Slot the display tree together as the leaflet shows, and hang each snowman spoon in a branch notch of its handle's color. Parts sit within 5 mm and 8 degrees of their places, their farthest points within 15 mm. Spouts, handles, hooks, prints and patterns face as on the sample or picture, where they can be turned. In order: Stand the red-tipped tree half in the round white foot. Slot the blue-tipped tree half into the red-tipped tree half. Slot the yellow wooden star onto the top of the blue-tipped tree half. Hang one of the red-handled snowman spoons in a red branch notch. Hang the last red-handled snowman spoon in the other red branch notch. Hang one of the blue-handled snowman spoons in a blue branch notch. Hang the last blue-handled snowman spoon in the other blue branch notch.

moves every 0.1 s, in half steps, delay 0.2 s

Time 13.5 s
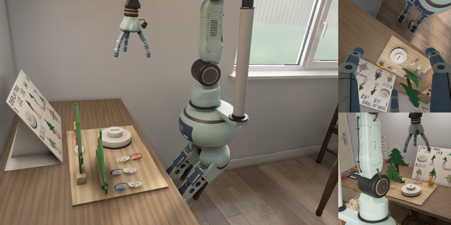C522 R463547532501600500541500409142t500418647i571541647m429541647e546473553

hold
B500503500
B500509500
B501517500
B501524500
B501529500
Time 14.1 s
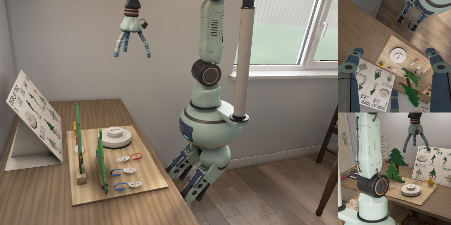C522 R463547530501600500541500409142t500418647i571541647m429541647e547473552

B501529500
B501527500
B500522500
B500514500
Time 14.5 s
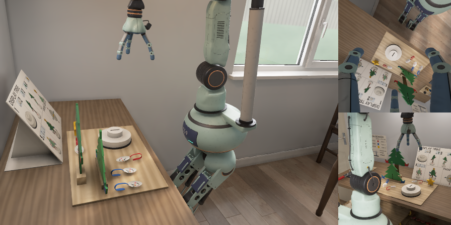C522 R468547518501600500541500409142t500418647i571541647m429541647e551473541

hold
hold
hold
hold
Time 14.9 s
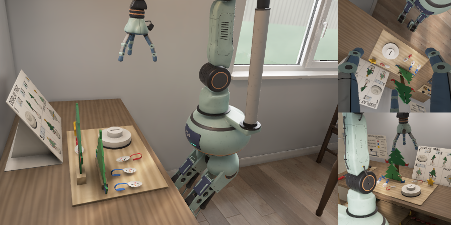C522 R470547513501600500541500409142t500418647i571541647m429541647e554473535

hold
hold
hold
R495502491500506500500t500505500i495497500m505497500
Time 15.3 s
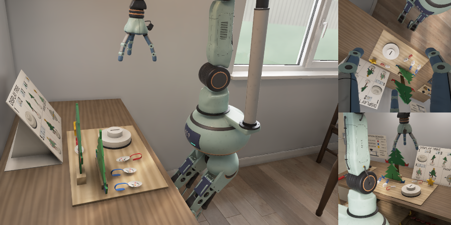C522 R470547514501600500541500409142t500418647i571541647m429541647e554473535

R490504478499512498500t500512500i490494500m510494500
R481506458499522496500i490494500m510494500
R473508442499532496500t500510499i491495499m509495499
R465512425498540494500t500507500i491495500m509495500
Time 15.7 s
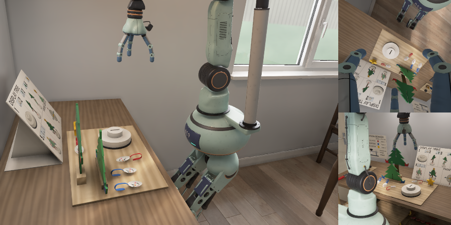C522 R469547510502600500535499406131t500426647i564537647m436537647e552473535

R464516415498546494500t500506500i490495500m510495500
R462516410499548496500t500505500i490494500m510494500
R462516411501548496500t500506500i490494500m510494500
R462516411501548496500t500507500i490494500m510494500
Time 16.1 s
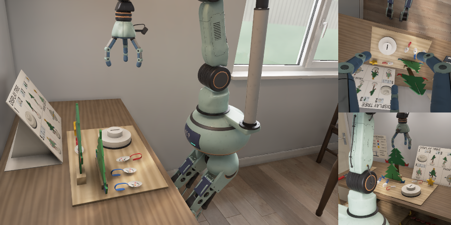C522 R460551491506600499499499400105t500436647i551530647m449530647e535477528

R462516410499548498500t500508500i490494500m510494500
R462516411499550498500t500509500i496498500m504498500
R462518411499550498500t500509500i496498500m504498500
R462520411499550498500t500509500
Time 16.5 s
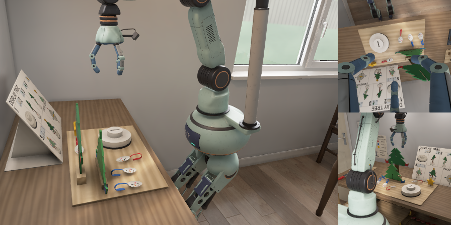C522 R453554474508600498468501405085t500444647i541524647m459524647e525482520

R463520413499550498500t500503500i499499500m501499500
R463522413501550502500t500505499i490494498m510494498
R462524418501550504500t500503500i499499500m501499500
R464528423501548504500t500509499i490494498m510494498
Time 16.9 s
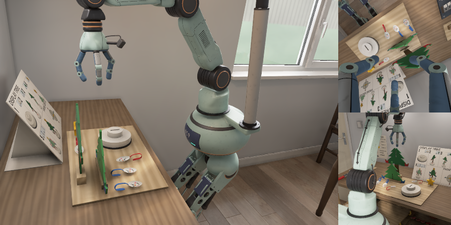C522 R445558454508600496435503424076t500452647i539523647m461523647e512492509

R466530429504546505500t500501501i504502501m496502501
R474528444504538505500
R483522459504528505500
R490512478501516504500t500499500
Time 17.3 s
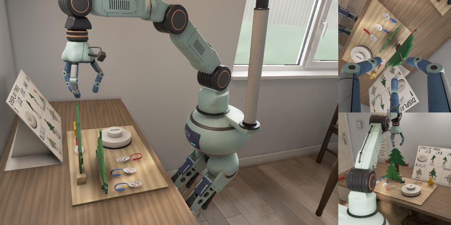C522 R437564438504600498412502452064t500458647i534519646m466519646e503507496

R495506491501508502500
hold
hold
hold
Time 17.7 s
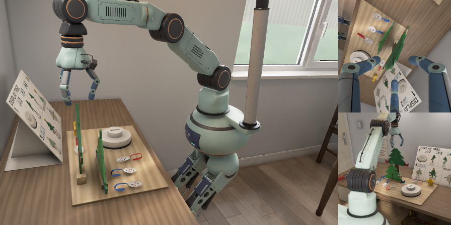C522 R435567434502600499407501462072t500456647i538522647m462522647e500514491

R499510498501500502500t500512500i489494500m511494500
R497524497
R497544497501500504500t500513500i489494500m511494500
R497562499t500513500i489494500m511494500
R498572501t500505499i497498499m503498499
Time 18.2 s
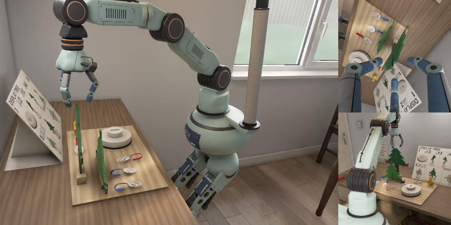C522 R435569433501600500407501462056t500464647i532518647m468518647e500514490

R498576501t500507498i490494497m510494497
R500572500t500505500i495497500m505497500
R500566500t500504500i497498500m503498500
R500548500t500501501
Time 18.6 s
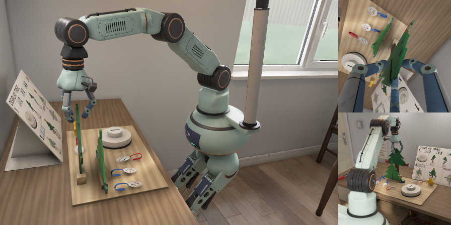C522 R435586433500600500407500462033t500475646i521512646m479512646e500514490

R500532500t500508497i489494496m511494496
R500516500t500501500i499500500m501500500
Rt500506498i492496497m508496497
Rt500497502i504502502m496502502
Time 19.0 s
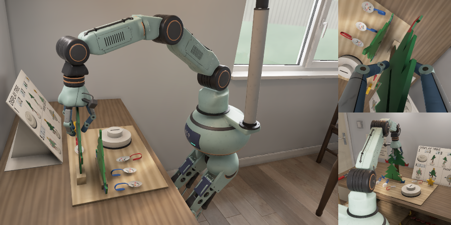C522 R435595433500600500407500462026t500479646i518511646m482511646e499516490

Rt500502501i499499502m501499502
Rt500502501
Rt500504500i497498501m503498501
Rt500505500i495497500m505497500
Rt500505500i495497500m505497500
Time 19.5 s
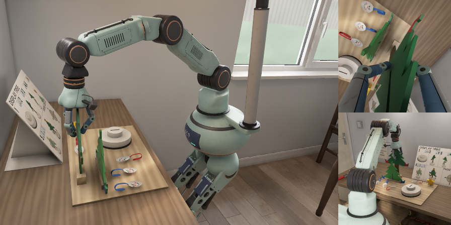C522 R435596433499600500407499462019t500483646i515509647m485509647e499516490

Rt500505500i495497500m505497500
Rt500499500i495497500m505497500
Ri494496499m500500499
R500502500t500499499i494496499
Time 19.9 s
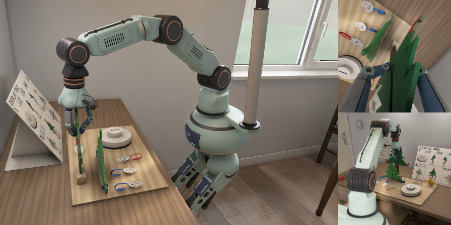C522 R435596433499600500407499462010t500487647i511507647m489507647e499516490

Rt500507497i494496496m507496496
Rt500515493i486491489m517490490
Rt500522488i478486481m525485482
R500500500t500522488i476485480m525485481
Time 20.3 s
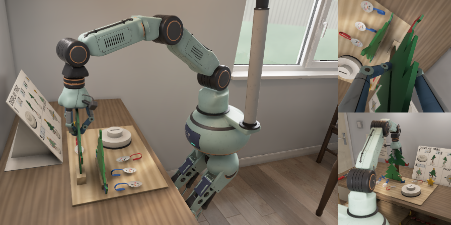C522 R435596433499600500407499462006t500485647i506504647m491506646e499516490

Ri477486480
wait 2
R500494500
R500486500499502503500
R499468503
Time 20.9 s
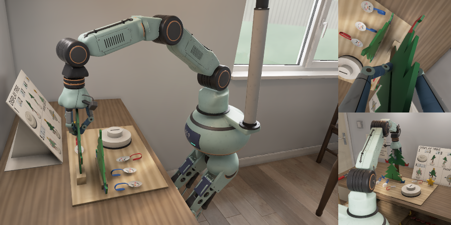C522 R435596433500600500407500462001t500488646i505504646m495504645e499516490

R499454509500506500500
R495444529499516498500
R495440553498528501500
R498448577498542501500
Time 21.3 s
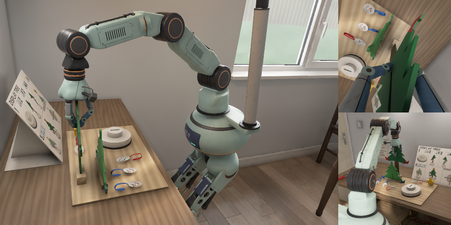C522 R435588435499600500406499466001t500488646i505504646m495504645e500513491

R500458597497554499500
R504470609497562497500
R512478612497568497500
R523484613496570495500
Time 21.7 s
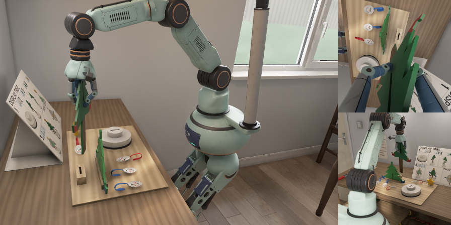C522 R434578453499600498400499500001t500488646i505504646m495504645e504501502

R530488610498570494500
R534494609498570494500
R537500606498570494500
R539506603500568494500
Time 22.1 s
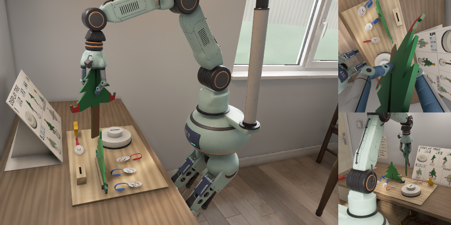C522 R439575477500600495414503551001t500488646i505504646m495504645e513489516

R539512599500564494500
R532516580501550496500
R524514557499536496500
R515508535501522497500
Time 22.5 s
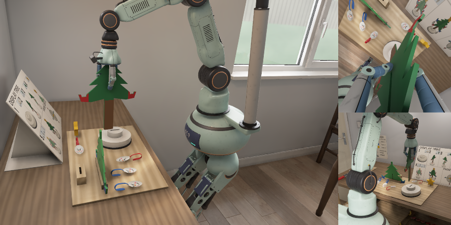C522 R448577499501600493449506586001t500488646i505504646m495504645e523481526

R506504517502510499500
hold
R500500500
hold
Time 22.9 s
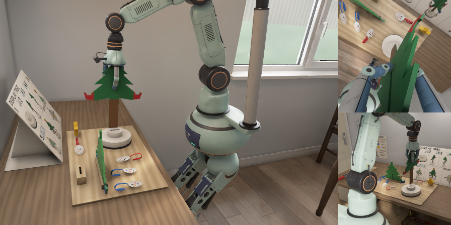C522 R451579506501600493463507592001t500488646i505504646m495504645e527479529

hold
R502504499501502497500
R504508499502502495500
R501512497504502494500
R501512497
R500510500502500499500
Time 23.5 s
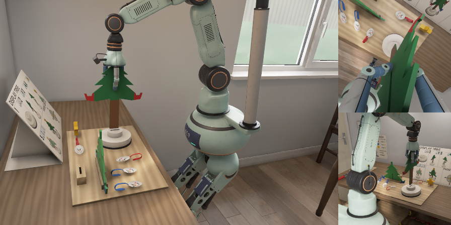C522 R451580506503600494463507593001t500488646i505504646m495504645e526480528

R501508502
R499506504
R496502508
R495502510
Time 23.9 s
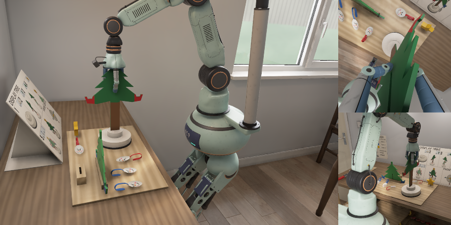C522 R451582506504600496464505593001t500488646i505504646m495504645e524481528

R496502508
R501502502502500499500
R502502495504500501500
R503502490
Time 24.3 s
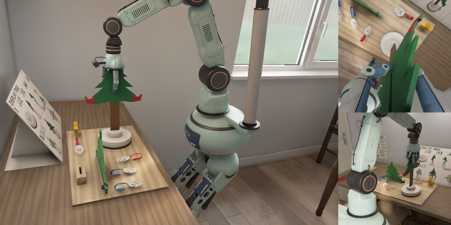C522 R450582508505600496464506593001t500488646i505504646m495504645e524481528

R504504488505500502500
R506506487505500502500
R507508485505500502500
R504508488505500502500
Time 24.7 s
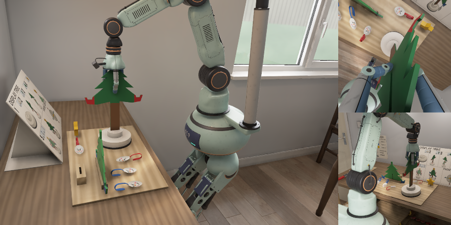C522 R451583506504600498464503593001t500488646i505504646m495504645e524481527

R503506490504500501500
R502506495
R501506497500500500500
hold
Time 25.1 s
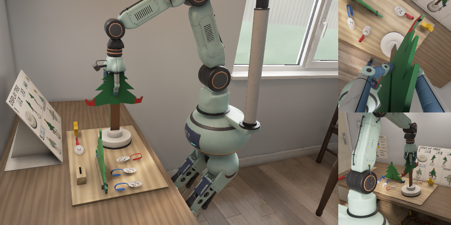C522 R452584503502600503464498593001t500488646i505504646m495504645e524481526

hold
R500512500
R500522500
R500534500
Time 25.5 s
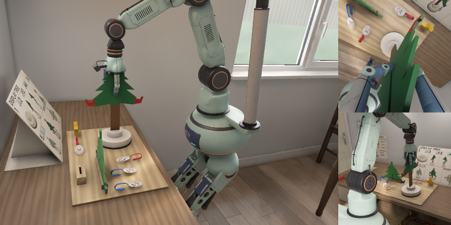C522 R452584503502600503464498593001t500488646i505504646m495504645e525481526

R500542500
R500542500t500521488
R500536500
R500528500
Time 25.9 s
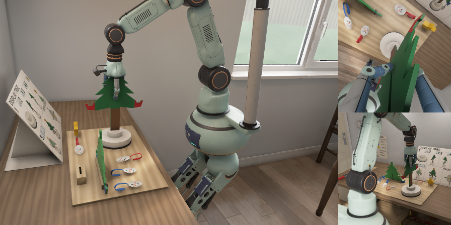C522 R452589503502600503464498593001t500488646i505504646m495504645e522482525

R500518500
R500506500
R500500500
R500500500
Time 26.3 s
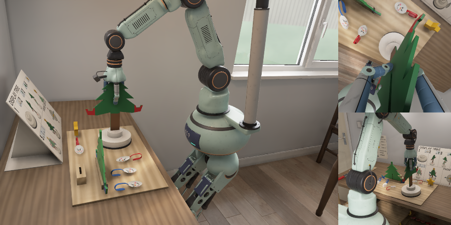C522 R452594503502600502464498593001t500488646i505504646m495504645e520483525

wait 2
R500500500t500511495i487492492m512492492
R500498500t500500499i499500500m501500500
Rt500498500i502501500m498501500
Rt500496500i503502500m497502500
Rt500491500i510505500m490505500
Rt500490500
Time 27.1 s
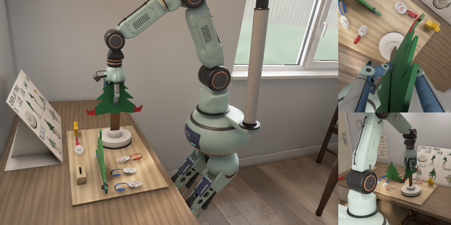C522 R452594503502600502464498593005t500486647i507506647m494506646e520483525

Rt500495500i509504500m491504501
R500494500
R500482500t500502500
R500460500m498500500
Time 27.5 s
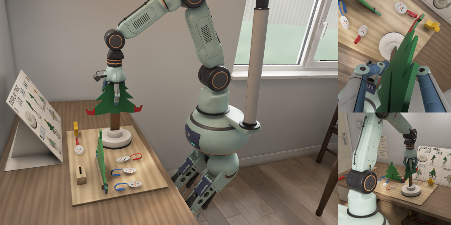C522 R452594503502600502464499593024t500477647i515510647m485510646e520483525

R499440498
R499418496500498500500
R499404490502492499500
R501410474501480497500
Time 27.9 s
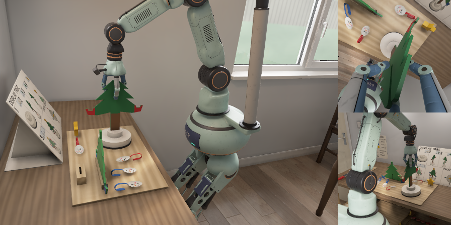C522 R452585503502600502464499593026t500479647i518511646m482511647e524481526

R501430455501468496500
R500462434502452495500
R499494418501440497500
R497518408497434499500
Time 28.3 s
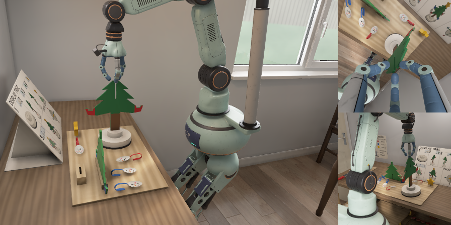C522 R452565496503600503447499585027t500479647i518511646m481511647e527480525

R498532405497434499500
R497540408497434499500
R497546408496434499500
R497550408496434499500
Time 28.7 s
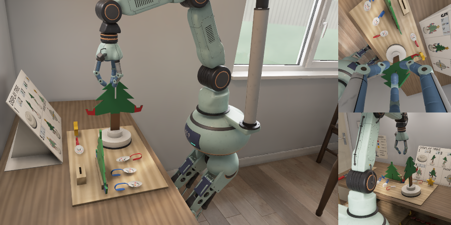C522 R452569479502600505416500554027t500479647i518511646m481511647e523483519

R498550410496436499500
R498552411494436502500
R500552415496440501500
R502546427498448501500
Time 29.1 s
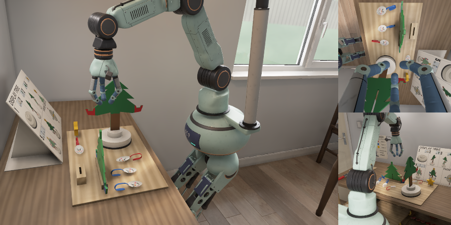C522 R451579458501600503400501507027t500479647i518511646m481511647e515490508

R502538444498460501500
R501524466498474501500
R501512485500488500500
R500506494500494500500
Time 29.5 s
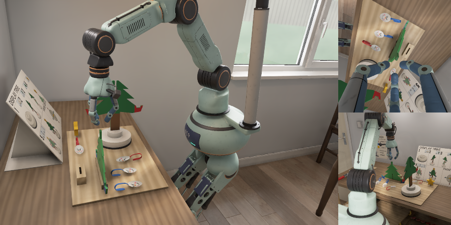C522 R452589442500600502405501467027t500479647i518511646m481511647e511498498

hold
hold
hold
R500510500
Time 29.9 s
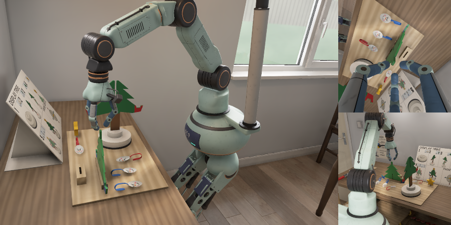C522 R452591440500600502408501461027t500479647i518511646m481511647e510500496

R500524500
R498546501498500501500
R498562501
R500572500498500501500
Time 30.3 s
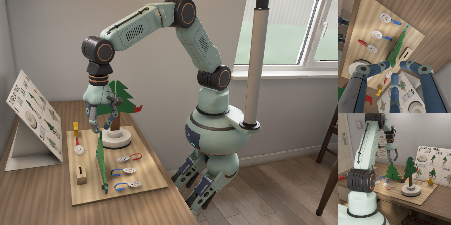C522 R452595440500600502408501461027t500479647i518511646m481511647e510501496

R498574501496500501500
R499572503
R498562501
R500546500498500501500
